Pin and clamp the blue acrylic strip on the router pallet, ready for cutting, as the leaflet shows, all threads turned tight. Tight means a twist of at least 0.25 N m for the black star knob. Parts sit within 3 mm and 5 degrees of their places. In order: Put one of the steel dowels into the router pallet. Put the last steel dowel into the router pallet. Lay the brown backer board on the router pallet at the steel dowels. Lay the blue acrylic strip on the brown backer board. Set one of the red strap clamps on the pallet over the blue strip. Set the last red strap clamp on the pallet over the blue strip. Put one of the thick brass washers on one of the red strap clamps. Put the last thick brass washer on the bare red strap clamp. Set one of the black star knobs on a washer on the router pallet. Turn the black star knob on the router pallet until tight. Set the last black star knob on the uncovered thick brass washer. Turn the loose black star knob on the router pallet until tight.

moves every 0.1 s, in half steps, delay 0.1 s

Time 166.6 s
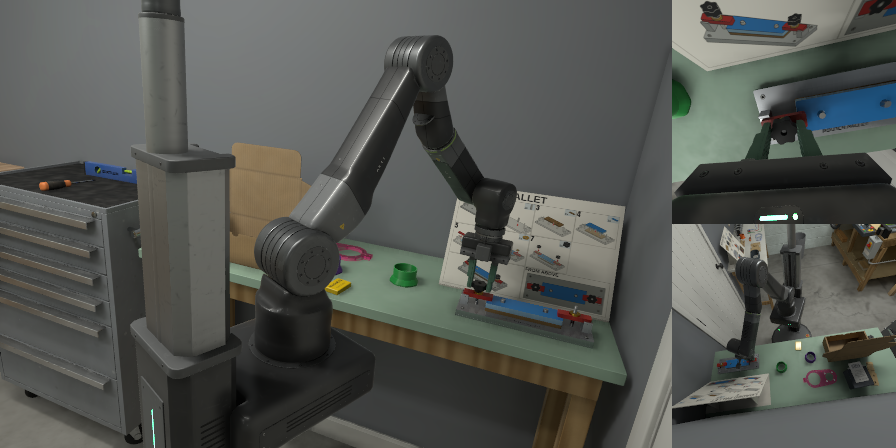C518 R597617502500600500585500447046e539490478

R498498499500424500500
R498498499500402500500
R498498499500394500500
R498498499500392500500
R498498499500392500500
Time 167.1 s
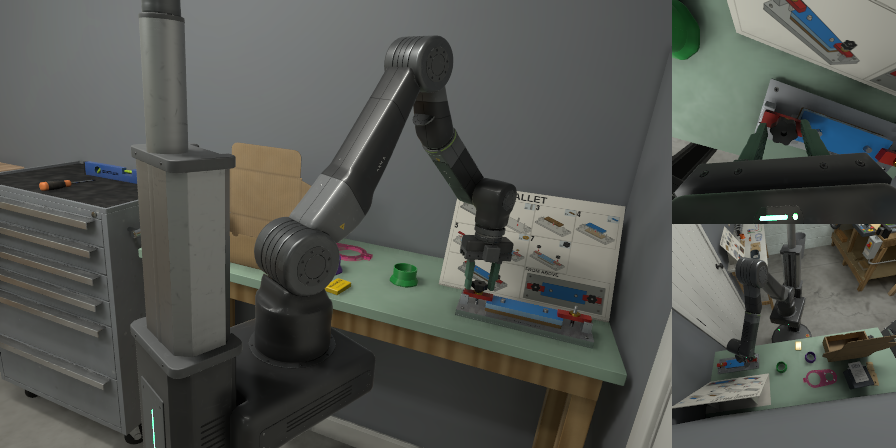C518 R597617503500600500599500513047e539490478

R498498499500392500500
R499500498500392500500
R499500498500392500500
R498498499500392500500
R498498499500392500500
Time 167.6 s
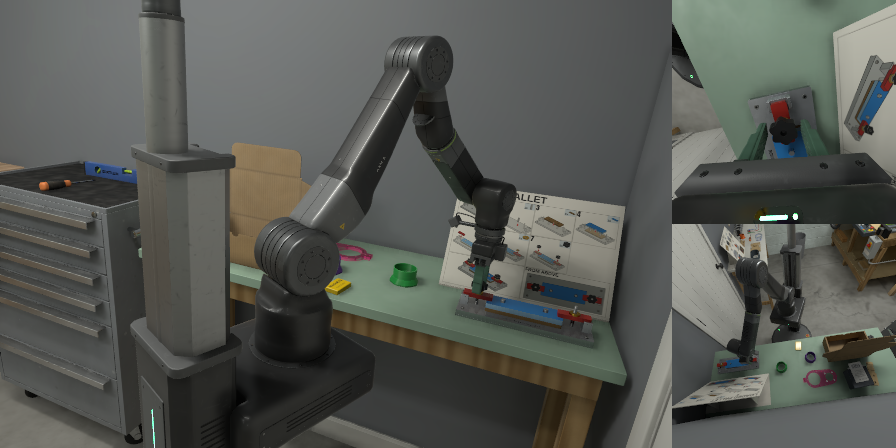C518 R597617502500600500532500595047e539490478

R498498499500392500500
R498500499500392500500
R498500499500392500500
R498498499500392500500
R499498498500392500500
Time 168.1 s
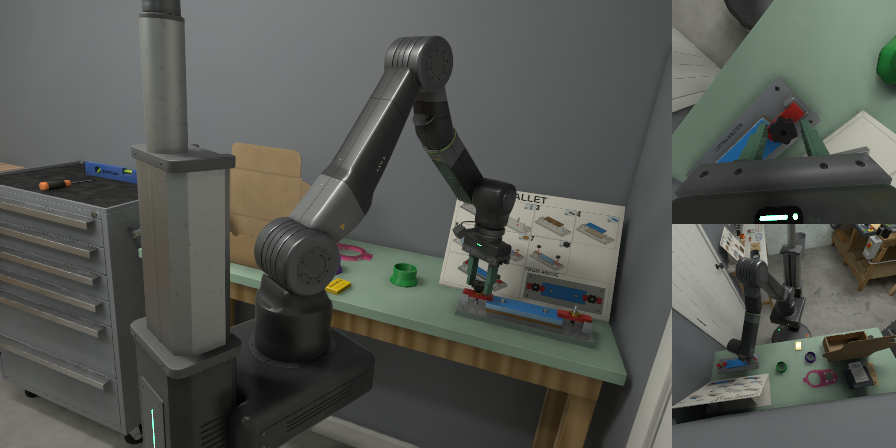C518 R597617503500600500445500584047e539490478

R499498498500392500500
R498498499500390500500
R498498499500390500500
R498500499500392500500
R498500499500396500482
